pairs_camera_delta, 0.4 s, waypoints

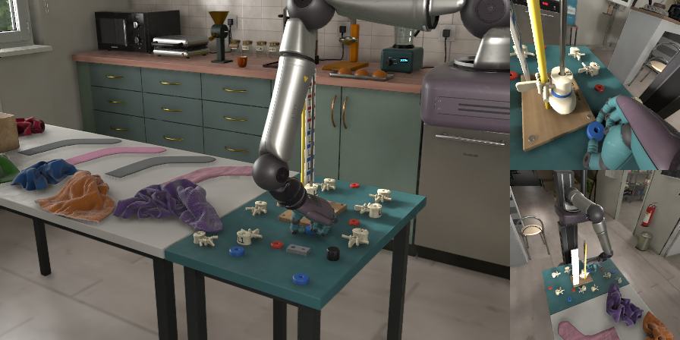R 132 147 1339, -5 77 63, 98 -7 16, 16, tips 16 25 106, 17 69 107, 6 44 66, -10 40 59, -21 40 53. Base. Camera 561, -1 -95 -32

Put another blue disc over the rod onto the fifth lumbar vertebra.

position x=-1 y=-24 z=-6 rotation rx=+0.1 ry=-0.8 rz=-0.1 grip=-15 thumb thumb_x=+1 thumb_y=+3 thumb_z=-1 index index_x=+1 index_y=-8 index_z=-3 middle middle_x=+0 middle_y=+0 middle_z=-2 ring ring_x=+0 ring_y=+1 ring_z=-2 little little_x=+0 little_y=+1 little_z=-1 | base forward=+0 left=+0 turn_left=+0.0
